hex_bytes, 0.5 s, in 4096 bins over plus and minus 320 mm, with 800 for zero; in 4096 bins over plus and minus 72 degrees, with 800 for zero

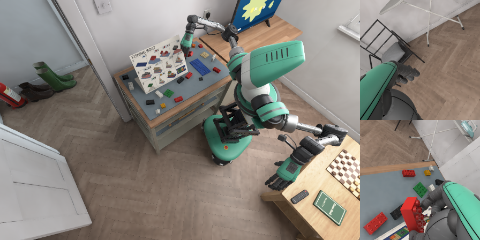R 92 830 994, 0 100 0, -30 0 -95, 19, tips 12 21 124, 15 65 125, 7 45 66, -10 42 58, -22 41 53. L 482 789 130, 0 100 -1, 58 0 81, 96, tips 15 12 123, 21 -106 124, 4 -106 125, -13 -107 122, -28 -104 102. Base. Camera 1054, 4 88 46, 100 -4 0

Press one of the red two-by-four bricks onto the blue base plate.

8017FF7FF800800800F5E8008008008008008008008008008008008008008008007FF8018008008008000008008008008008008008008008008008008008008008005F685A809
